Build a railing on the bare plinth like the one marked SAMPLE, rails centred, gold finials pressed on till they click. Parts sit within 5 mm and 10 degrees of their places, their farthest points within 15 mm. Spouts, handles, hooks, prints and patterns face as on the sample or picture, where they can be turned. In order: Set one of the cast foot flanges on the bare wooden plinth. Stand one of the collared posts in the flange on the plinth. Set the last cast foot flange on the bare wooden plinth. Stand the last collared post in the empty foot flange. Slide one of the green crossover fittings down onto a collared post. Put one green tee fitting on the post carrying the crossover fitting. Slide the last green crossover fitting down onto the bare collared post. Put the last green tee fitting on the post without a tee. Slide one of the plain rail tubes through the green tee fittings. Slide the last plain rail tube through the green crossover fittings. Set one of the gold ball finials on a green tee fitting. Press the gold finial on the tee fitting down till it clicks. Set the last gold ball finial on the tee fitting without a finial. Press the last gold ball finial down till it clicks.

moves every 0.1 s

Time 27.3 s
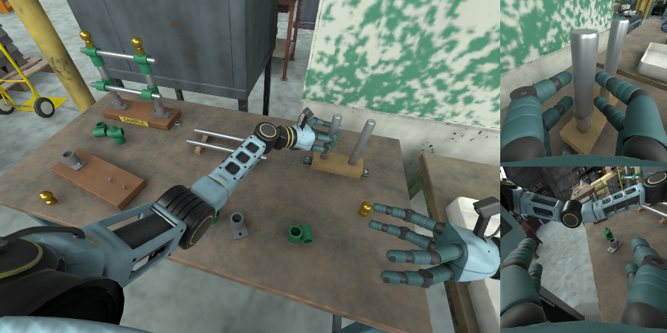C549 R557592293405515527531544584112t519434631i519566631m481566631r481434631e593612209 L563618388593520531532500405025t519520631i519479631m481480631r481521631e471598306

Lt500492497i500512496m500513496r500487496
Lt500481492i500528487m500528486r500472486
Lt500472484i500541473m500541473r500460473
Lt500472485i500541473m500541472r500460473
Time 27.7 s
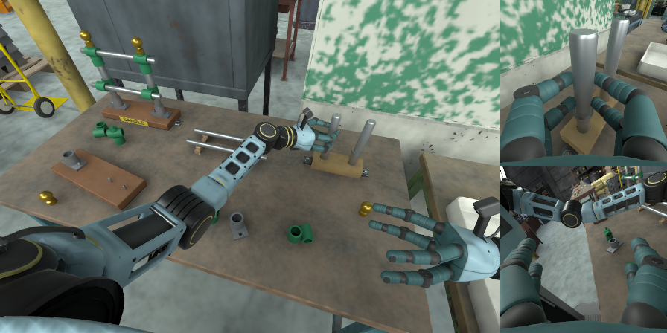C549 R557592293405515527531544584112t519434631i519566631m481566631r481434631e593612209 L563618388593520531532500405018t519517630i519482630m481483630r481516630e471598306

hold
Lt500474486
Li500541472
Lr500462475
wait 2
L499488499
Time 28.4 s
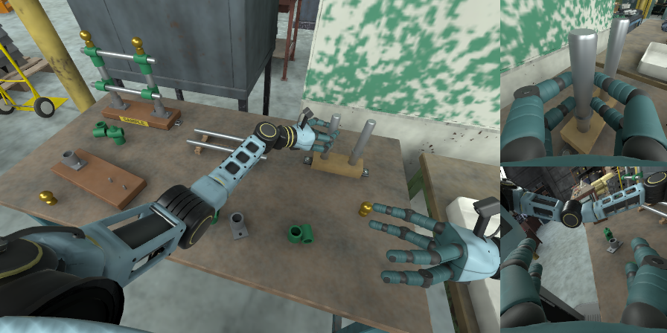C549 R557592293405515527531544584112t519434631i519566631m481566631r481434631e593612209 L563618389593521531532500405017t519516629i519483630m481483630r481516630e471598307

L499478499
L498469499
L495468498
L484473498500498499500
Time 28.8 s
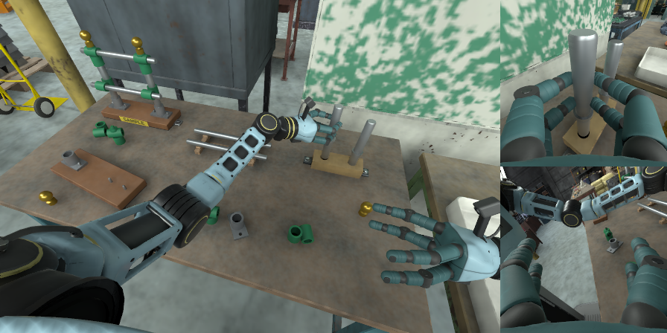C549 R557592293405515527531544584112t519434631i519566631m481566631r481434631e593612209 L562611388593521531532500405017t519516629i519483630m481484630r481516630e468599307

L469480499500496499500
L452485499500494500500
L440486499500493500500
L433486498500493500500
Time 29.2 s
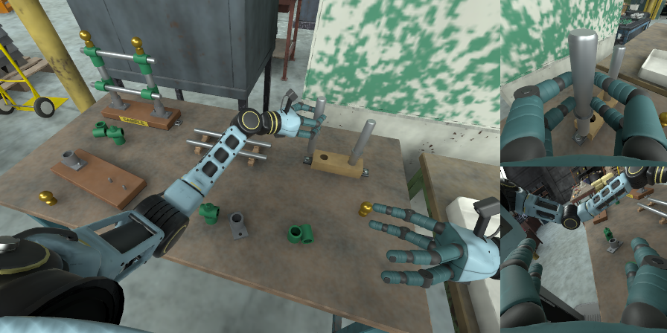C549 R557592293405515527531544584112t519434631i519566631m481566631r481434631e593612209 L547604388590521538539500408017t519516629i519483630m481484630r481516630e457604305

L431487497500492499500
L431488497500492499500
L431489497500492499500
L431489498500492500500
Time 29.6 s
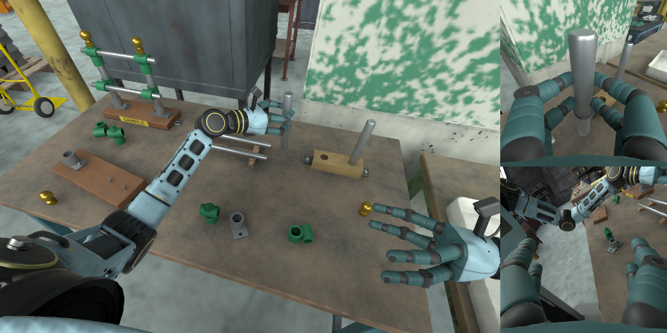C549 R557592293405515527531544584112t519434631i519566631m481566631r481434631e594612209 L524600388586521546547499412017t519516629i519483630m481484630r481516630e442609299

L431490498500491500500
L430491497500491500500
L430492496500491500500
L430492496500491500500
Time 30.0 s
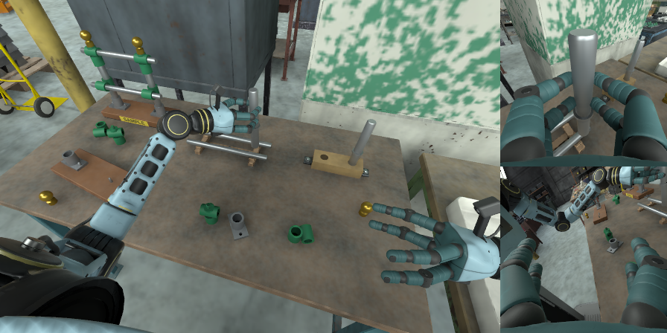C549 R557592293405515527531544584112t519434631i519566631m481566631r481434631e594612209 L501598387581521555556499417017t519516629i519483630m481484630r481516630e428610292

L430493497501491500500
L430494497501490500500
L430494497500490500500
L430494496500490500500
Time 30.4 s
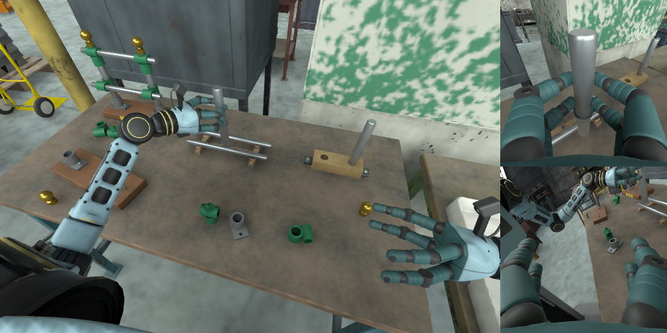C549 R557592293405515527531544584112t519434631i519566631m481566631r481434631e594612209 L478596386575521563565499424017t519516629i519483630m481484630r481516630e417609283

L430495496500490500500
L430496496500490500500
L430497496500490500500
L429497496500489500500
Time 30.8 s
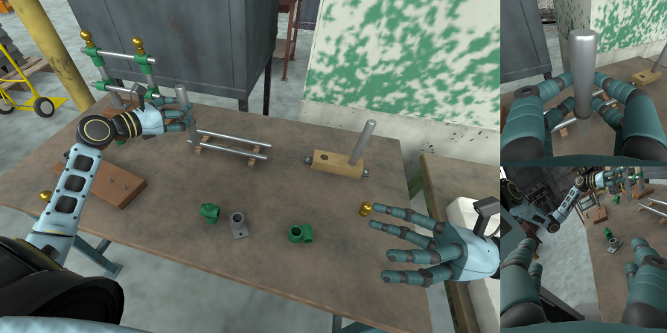C549 R557592294405515527531544584112t519434631i519566631m481566631r481434631e594612209 L455594385567521571572499431017t519516629i519483630m481484630r481516630e411608275

L429498496500489500500
L429499496500489500500
L429499496500489500500
L429500496500488500500
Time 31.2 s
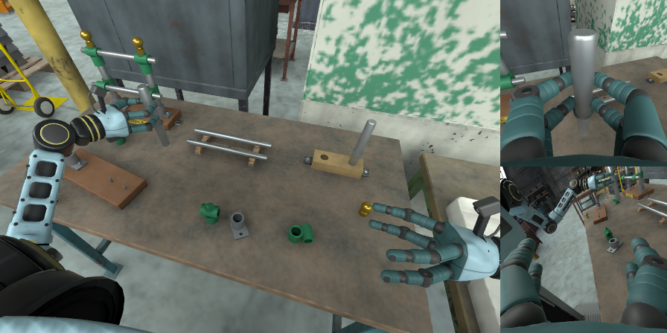C549 R557592294405515527531544584112t519434631i519566631m481566631r481434631e594612209 L432594385559521578580499440017t519516629i519483630m481484630r481516630e409607270

L430500496501488500500
L430501495500488500500e492494493
L430501495500488500500e491493495
L429502495500488500500
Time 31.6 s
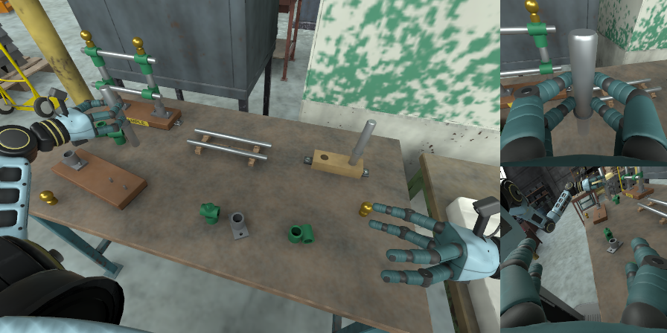C549 R557592294405515527531544584112t519434631i519566631m481566631r481434631e594612209 L409594384548521585587499451017t519516629i519483630m481484630r481516630e406605267

L429503495500488501500
L429503496500488501500
L430504496500487500500
L430504496500487500500
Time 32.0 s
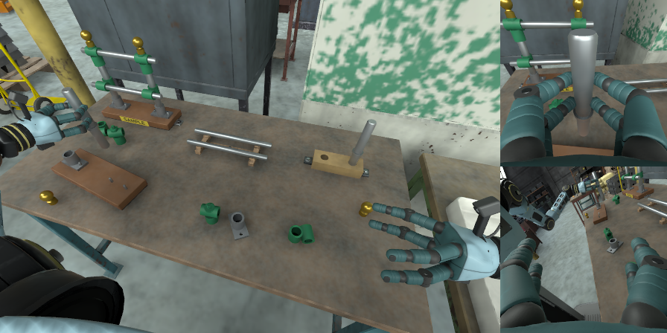C549 R558592294405515527531544584112t519434631i519566631m481566631r481434631e594612209 L386595383537521591593499463017t519516629i519483630m481484630r481516630e404603268

L430505496500487500500
L432506496500487500500t500475487i500541471m500540471r500463476
L437507497500488500500
L451507497500490500500
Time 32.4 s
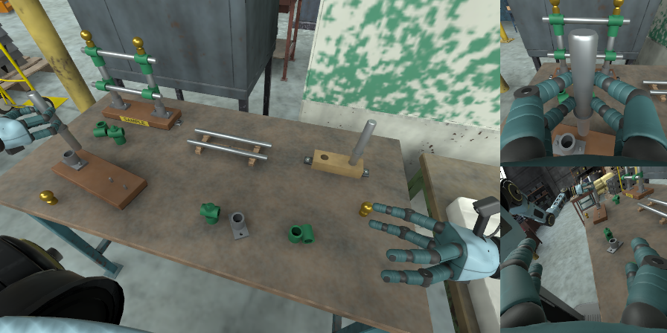C549 R558592294405515527531544584112t519434631i519566631m481566631r481434631e594612209 L364598382525521595597499475017t519516629i519483630m481484630r481516630e401598272

L466507498500493500500
L481505498
hold
hold
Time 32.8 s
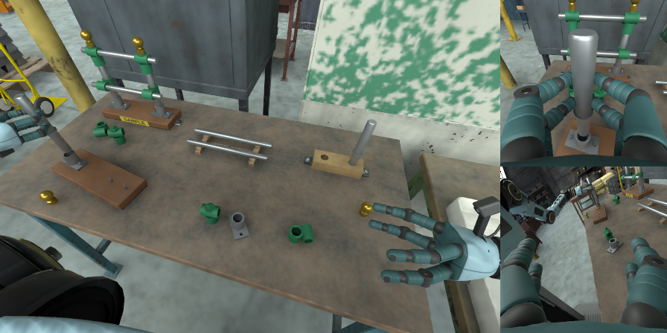C549 R558592294405515527531544584112t519434631i519566631m481566631r481434631e594612209 L357599382520521596598499479017t519516629i519483630m481484630r481516630e399596275

L500500498500499501500
hold
hold
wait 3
L502498498
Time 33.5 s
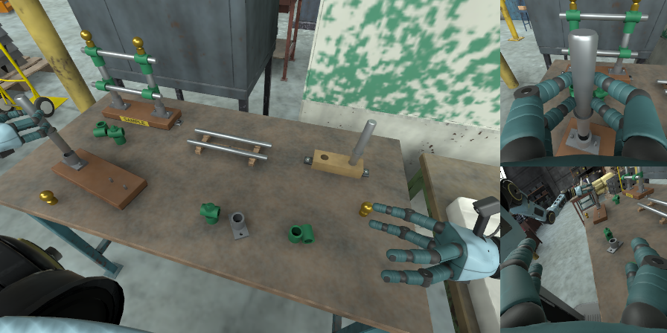C549 R558592294405515527531544584112t519434631i519566631m481566631r481434631e594612209 L357600382520521596598500480017t519516629i519483630m481484630r481516630e399596275

hold
hold
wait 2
L500499498
L500499496
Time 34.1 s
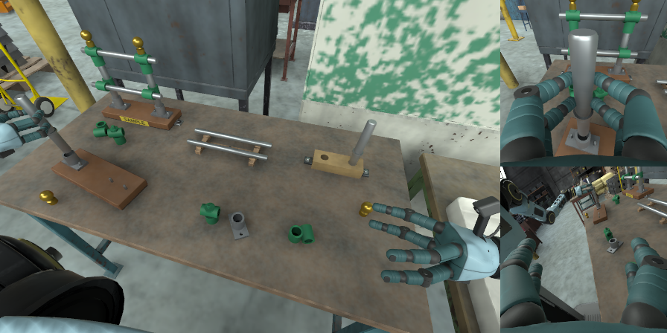C549 R558592294405515527531544584112t519434631i519566631m481566631r481434631e594612209 L357600382520522596598500480017t519516629i519483630m481484630r481516630e400597274

L500500495
L500502496
L500504497
L500505498
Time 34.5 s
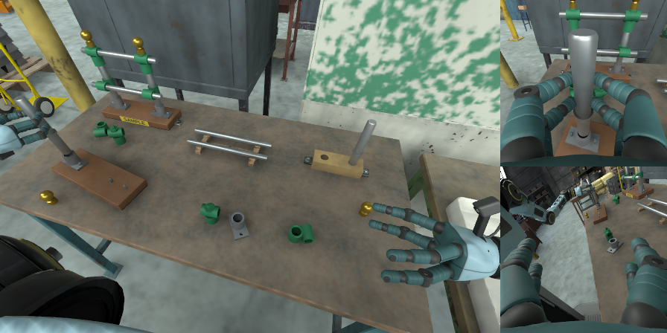C549 R558592294405515527531544584112t519434631i519566631m481566631r481434631e594612209 L357600381520521596598500480017t519516629i519483630m481484630r481516630e400597274

L501505499
L501505499
L501505499
L501505499
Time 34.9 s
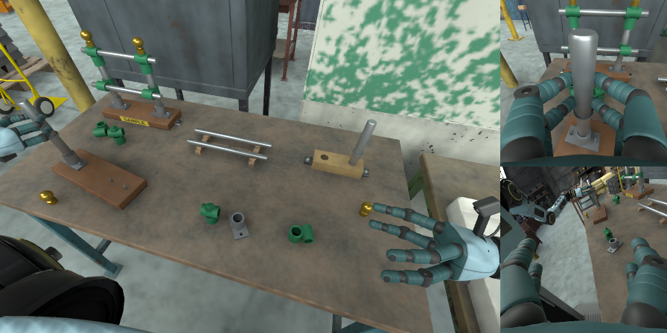C549 R558592294405515527531544584112t519434631i519566631m481566631r481434631e594612209 L357602381520521596598500480017t519516629i519483630m481484630r481516630e400598274

L501505499
L501505499
L501505499499500500500
L501505499
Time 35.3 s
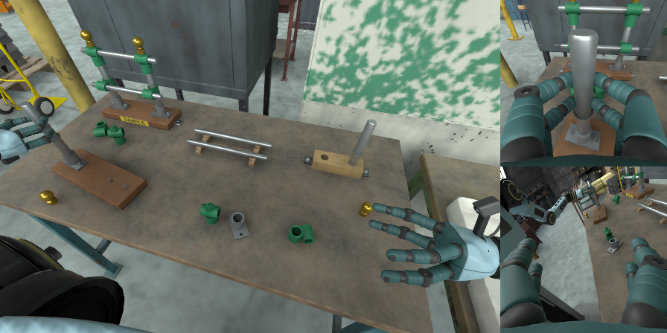C549 R558592294405515527531544584112t519434631i519566631m481566631r481434631e594612209 L357605381520522596598500480017t519516629i519483630m481484630r481516630e401598275

L501505499
L501505499
L501505499
L501505499
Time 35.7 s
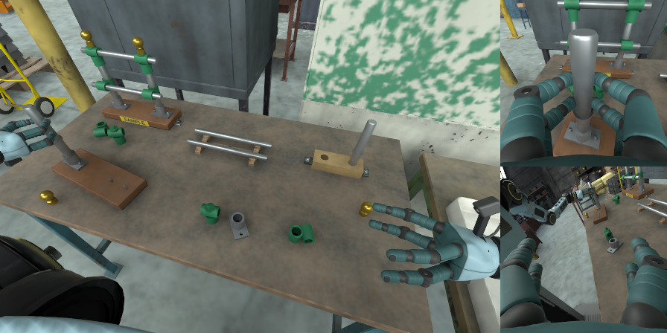C549 R558592294405515527531544584112t519434631i519566631m481566631r481434631e594612209 L357607381520522595598500480017t519516629i519483630m481484630r481516630e401598275

L501505500499500501500
L501505500i500541470r501463477
L501505500
L501505499
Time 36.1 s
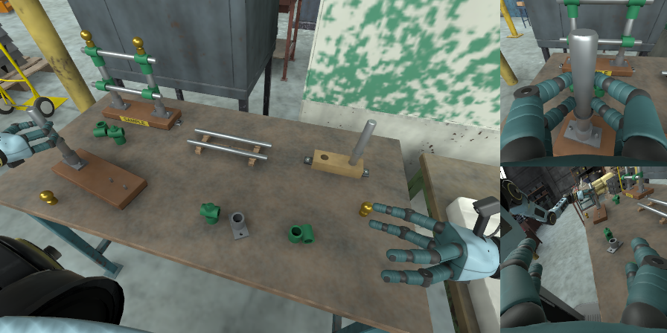C549 R558592294405515527531544584112t519434631i519566631m481566631r481434631e594612209 L357609382519524595598500480017t519516629i519483630m481484630r481516630e401598275

L501505499
L501505499499500500500
L501504499
hold
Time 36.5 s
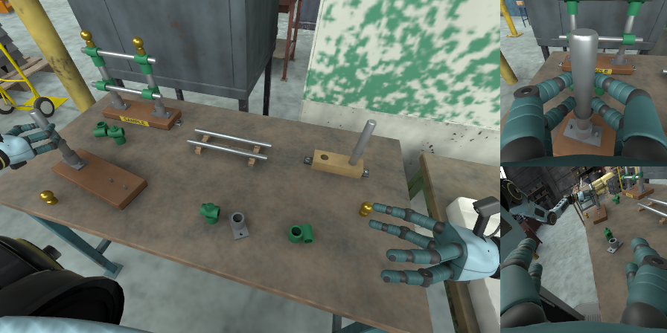C548 R558592294405515527531544584112t519434631i519566631m481566631r481434631e594612209 L357611382519524595598500480017t519516629i519483630m481484630r481516630e401598276

L500499499500500500500
hold
hold
hold
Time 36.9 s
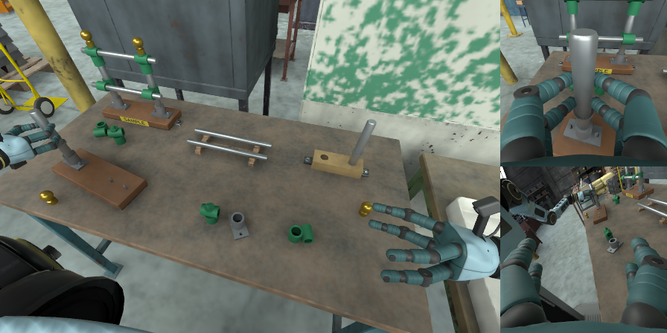C549 R558592294405515527531544584112t519434631i519566631m481566631r481434631e594612209 L357611382519524595598500480017t519516629i519483630m481484630r481516630e401598276

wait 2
Lt499476488i501539472m501539472r501464478
Lt500488495i500522490m500521490r500481492
Lt500501500i500499500m500499500r500501500
Lt500502500i500498500m500498500r500502500
Lt500504500i500496500m500496500r500504500
Lt500512500i500488500m500487500r500512500
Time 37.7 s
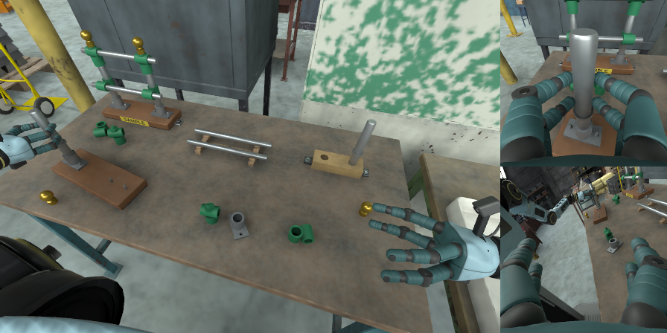C548 R558592294405515527531544584112t519434631i519566631m481566631r481434631e594612209 L357611382519524595598500480023t519519630i519480630m481481630r481519630e401598276

Lt500520501i500481500m500481500r500520500
Lt500515501i500485501m500485501r500516501
Lt500507501i500491501r500509501
hold
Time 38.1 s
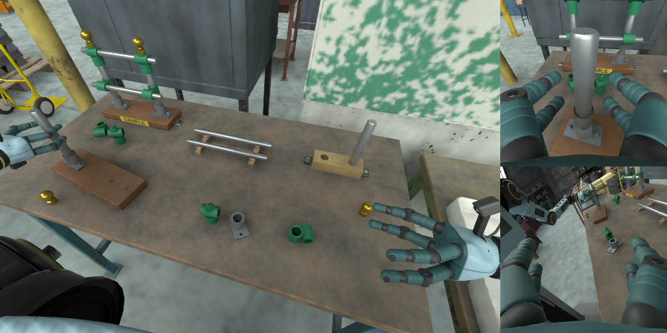C549 R558592294405515527531544584112t519434631i519566631m481566631r481434631e594612209 L357611382519524595598500480056t519536631i519464631m481465631r481535631e401598276

Lm500499500
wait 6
L499497492
L498495483
L498495474500501501500
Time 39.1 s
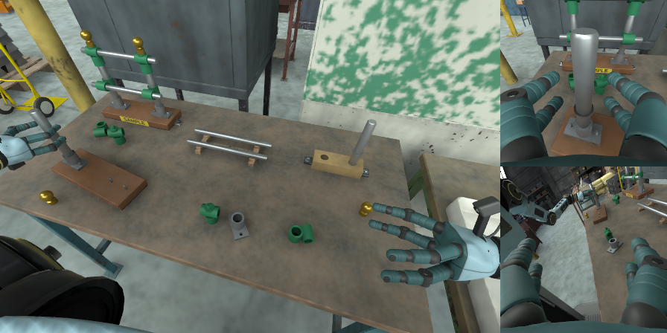C549 R558592294405515527531544584112t519434631i519566631m481566631r481434631e594612209 L357610380519524595598500480056t519536631i519463631m481464631r481536631e401599274

L501497468499503502500
L511501463498507503500
L526503458496511504500
L541504458495513505500
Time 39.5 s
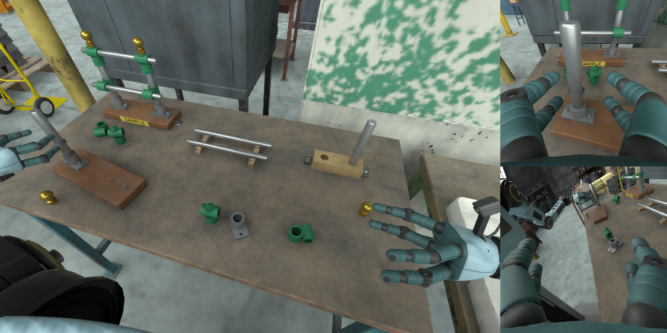C548 R558592294405515527531544584112t519434631i519566631m481566631r481434631e594612209 L360610369524527593597503474056t519536631i519463631m481464631r481536631e402602266

L552503461495515506500
L560502467495516506500
L564502473495517506500e512507467
L566502477494517506500
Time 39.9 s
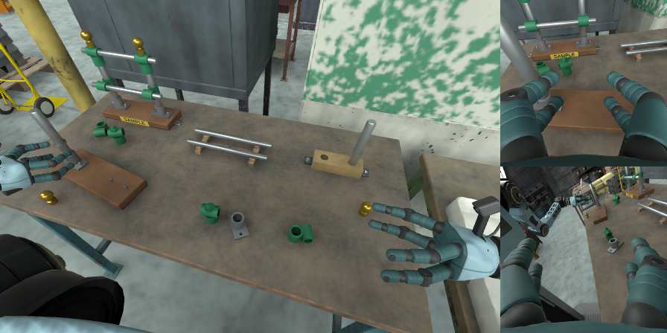C548 R558592294405515527531544584112t519434631i519566631m481566631r481434631e594612210 L378612358536535586591507459056t519536631i519463631m481464631r481536631e407606253

L567502481494517506500
L568501483494517506500
L568501485494518506500
L569502487494518507500
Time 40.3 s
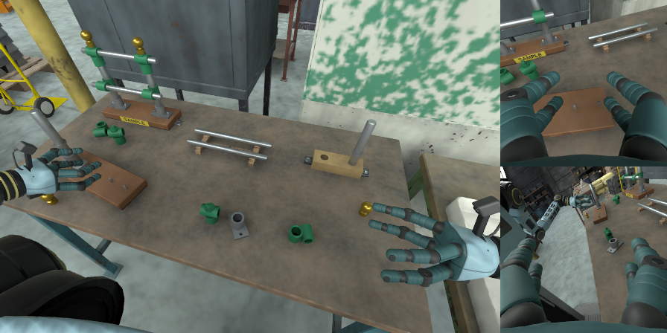C548 R558592294405515527531544584112t519434631i519566631m481566631r481434631e594612210 L400613352548544576581510443056t519536631i519463631m481464631r481536631e410607245

L569503488494518507500
L569503489494518507500
L569504489494518507500
L569504489494518507500
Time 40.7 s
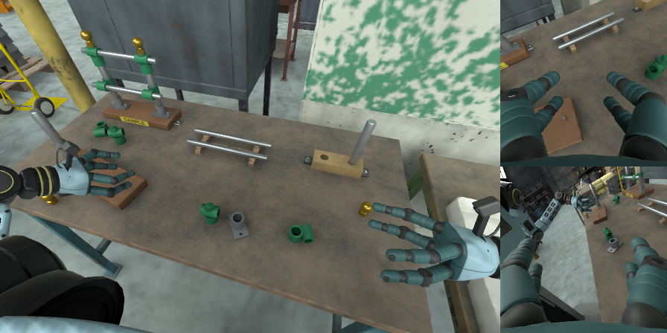C548 R557592294405515527531544584112t519434631i519566631m481566631r481434631e594612210 L420614348557552564569512429056t519536631i519463631m481464631r481536631e410606243

L569505489493518507500
L568506489493519507500
L568507489493519507500
L568509488493519507500
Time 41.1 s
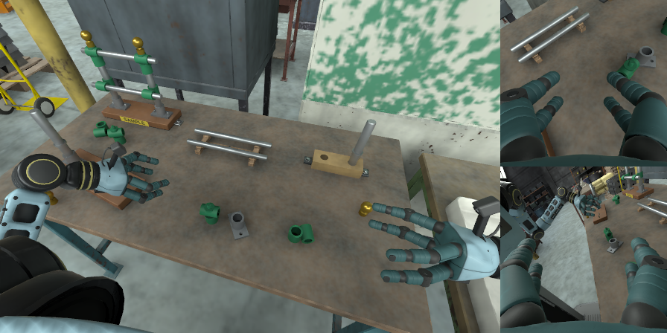C548 R557592294405515527531544584112t519434631i519566631m481566631r481434631e594612210 L443616345563562547553511416056t519536631i519463631m481464631r481536631e407605247

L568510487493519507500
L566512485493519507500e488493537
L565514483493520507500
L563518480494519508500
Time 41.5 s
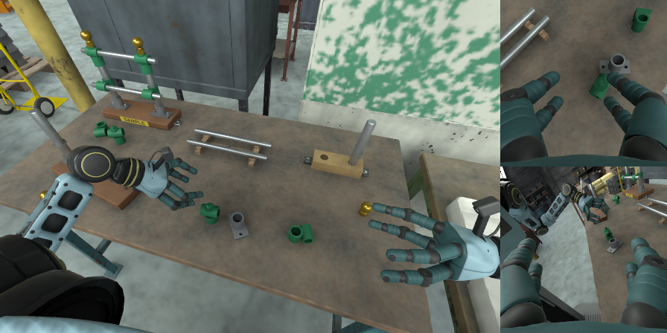C548 R557592294405515527531544584112t519434631i519566631m481566631r481434631e594612209 L468621340565571526530507405056t519536631i519463631m481464631r481536631e403603258

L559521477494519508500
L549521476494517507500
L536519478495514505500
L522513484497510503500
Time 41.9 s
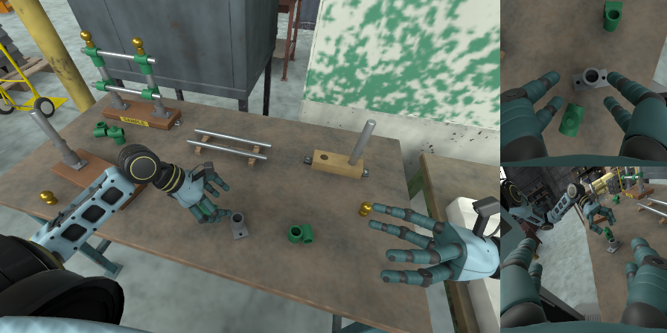C549 R557592294405515527531544584112t519434631i519566631m481566631r481434631e594612209 L484627333563577510512502401056t519536631i519463631m481464631r481536631e403602270

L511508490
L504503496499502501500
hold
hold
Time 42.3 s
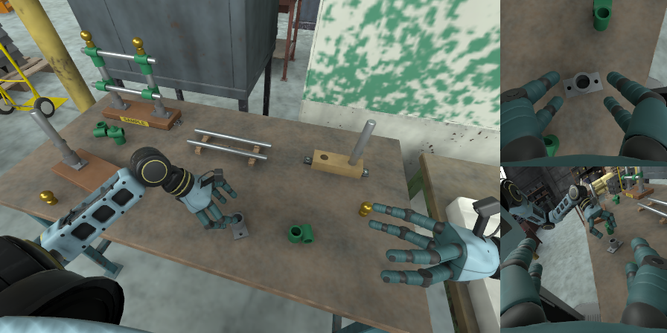C548 R557592294405515527531544584112t519434631i519566631m481566631r481434631e594612209 L488630330561579504506500400056t519536631i519463631m481464631r481536631e404603272

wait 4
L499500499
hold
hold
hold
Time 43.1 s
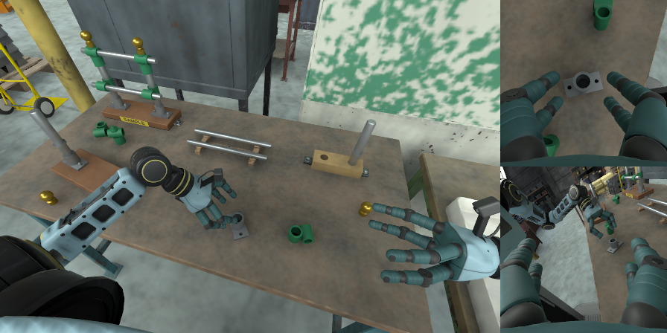C549 R557592294405515527531544584112t519434631i519566631m481566631r481434631e594612209 L488630330561579504506500400056t519536631i519463631m481464631r481536631e404603272

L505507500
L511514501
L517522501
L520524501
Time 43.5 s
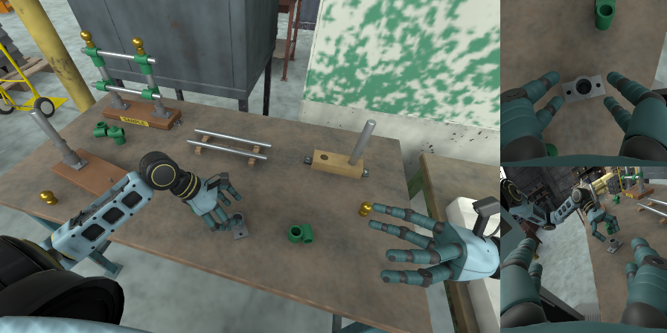C549 R557592294405515527531544584112t519434631i519566631m481566631r481434631e594612209 L492635331561579504506500400056t519536631i519463631m481464631r481536631e406604273

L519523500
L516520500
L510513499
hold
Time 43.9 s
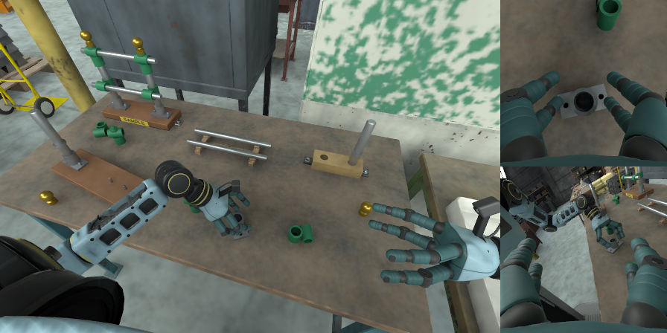C549 R557592294405515527531544584112t519434631i519566631m481566631r481434631e594612209 L497641331561579504506500400056t519536631i519463631m481464631r481536631e410607274

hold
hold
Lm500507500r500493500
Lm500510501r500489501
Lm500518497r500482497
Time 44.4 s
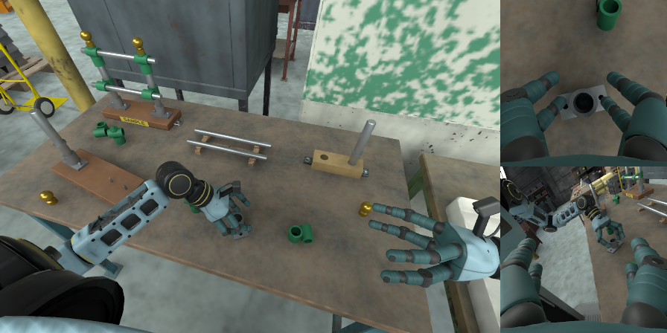C549 R557592294405515527531544584112t519434631i519566631m481566631r481434631e594612209 L497641331561579504506500400056t519536631i519463631m481470632r481529632e410607274

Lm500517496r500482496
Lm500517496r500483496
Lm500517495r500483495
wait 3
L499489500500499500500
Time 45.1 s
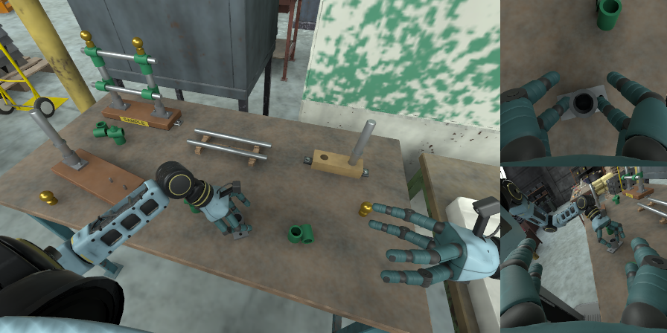C549 R557592294405515527531544584112t519434631i519566631m481566631r481434631e594612209 L497641331561579504506500400056t519536631i519463631m481477630r481523631e410607274

L499478503500498500500
L496463511500496500500
L491453519500494500500
L481450526500492500500
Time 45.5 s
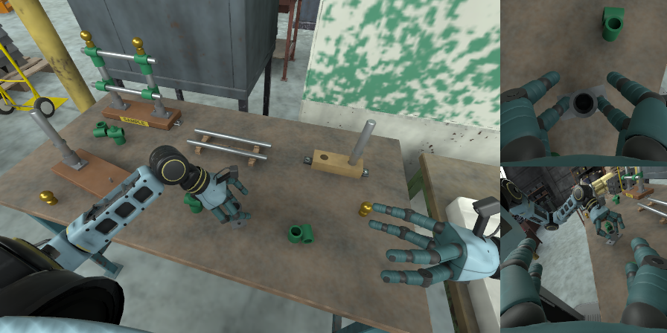C549 R557592294405515527531544584112t519434631i519566631m481566631r481434631e594612209 L495630335561579507511500401056t519536631i519463631m481477630r481523631e410606277

L470452528500490500500
L458460526500490500500
L450467522501489500500
L443475518501489500500
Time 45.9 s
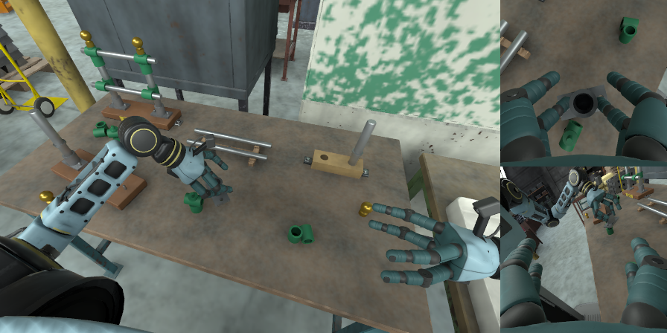C549 R557592293405515527531544584112t519434631i519566631m481566631r481434631e594612209 L481617344560579514523500403056t519536631i519463631m481477630r481523631e406601280

L439482515500488500500e488496481
L437489514500488500500
L436494512500487500500
L435499511500487501500
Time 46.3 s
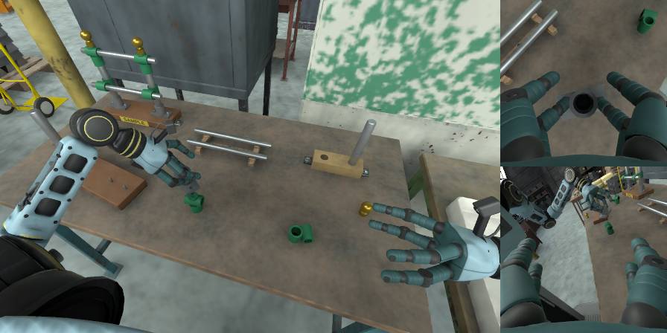C549 R557592294405515527531544584112t519434631i519566631m481566631r481434631e594612209 L461612349558578522536500407056t519536631i519463631m481477630r481523631e402600273

L434502510500487501500
L434506510500486501500
L434509510500486501500
L435512511500485501500
